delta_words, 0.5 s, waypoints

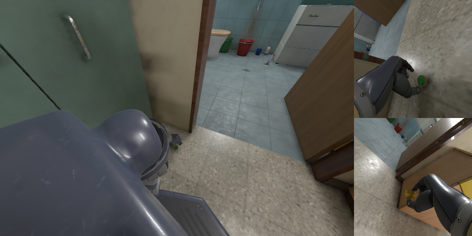R 571 451 -186, 39 91 16, 47 -34 81, 12, tips 16 29 124, 15 65 125, 7 45 63, -10 43 56, -22 41 51. L -11 816 509, -5 98 20, -97 0 -25, 31, tips 15 -15 124, 15 -79 125, 6 -43 74, -10 -40 66, -22 -39 59. Base. Head 55 45. Camera 889, 0 71 71, 100 0 0

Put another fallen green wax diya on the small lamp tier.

R right 0 close 12t501515496i502486496m500500500r500500500l501499500 L left 1 down 5 away 4 tipnear 18 ccw 25 tipright 10 open 2t500502500i500499500m500500500r500500500l500500500 B500500500
